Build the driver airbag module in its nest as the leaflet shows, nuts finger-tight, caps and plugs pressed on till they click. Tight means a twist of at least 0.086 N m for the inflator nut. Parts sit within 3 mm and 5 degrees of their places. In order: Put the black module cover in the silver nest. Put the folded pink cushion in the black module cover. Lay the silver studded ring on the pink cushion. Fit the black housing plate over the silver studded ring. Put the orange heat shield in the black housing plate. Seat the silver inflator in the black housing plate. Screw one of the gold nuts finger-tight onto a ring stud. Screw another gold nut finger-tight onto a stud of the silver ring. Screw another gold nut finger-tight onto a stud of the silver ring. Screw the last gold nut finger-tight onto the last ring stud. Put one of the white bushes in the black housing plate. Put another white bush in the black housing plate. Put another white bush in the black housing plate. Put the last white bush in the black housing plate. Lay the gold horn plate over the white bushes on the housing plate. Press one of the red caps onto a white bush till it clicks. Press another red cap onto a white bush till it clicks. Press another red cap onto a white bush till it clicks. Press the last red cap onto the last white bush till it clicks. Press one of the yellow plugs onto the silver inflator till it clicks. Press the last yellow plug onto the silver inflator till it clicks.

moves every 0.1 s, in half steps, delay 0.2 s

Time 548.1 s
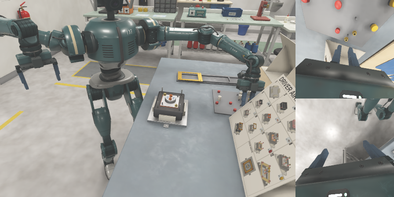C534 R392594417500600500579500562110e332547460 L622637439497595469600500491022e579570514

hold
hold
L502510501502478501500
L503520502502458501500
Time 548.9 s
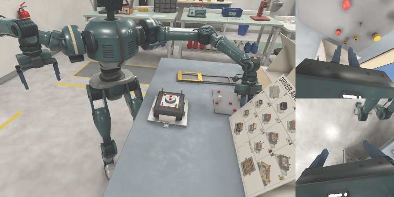C534 R392594417500600500579500562110e332547460 L622643439504595469599500514022e579570516

L500516500
hold
L500500500
hold
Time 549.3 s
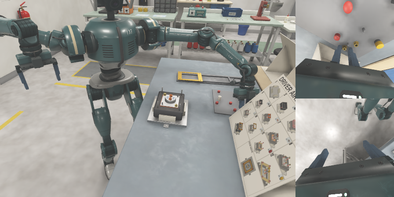C534 R393594417500600500579500562110e332547460 L623648439505595469598500517022e579572515

hold
L500500500500500500478
hold
hold
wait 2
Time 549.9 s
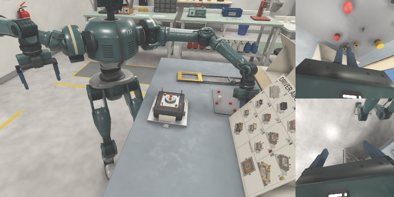C534 R392594417500600500579500562110e332547460 L622648439505595469598500517011e579572515

hold
L500484500
L498464499
L491444499500504500500
L478434500500510500500
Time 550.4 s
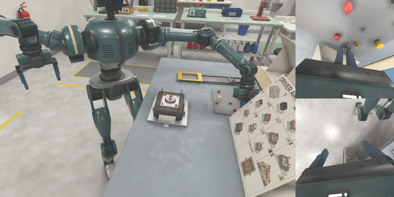C534 R393594417500600500579500562110e332547460 L622647439505595469598500517010e579572516

L456442501500518500500
L431458498500528500500
L406470498500540500500e501476533
L387474497500548500500
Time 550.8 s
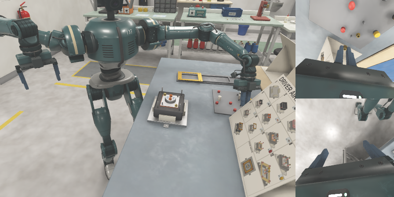C534 R392594417500600500579500562110e332547460 L618635439503595469599500511010e580566520

L376474496500552500500
L375474498500552500500
L375474498502552501500
L372474498502552501500
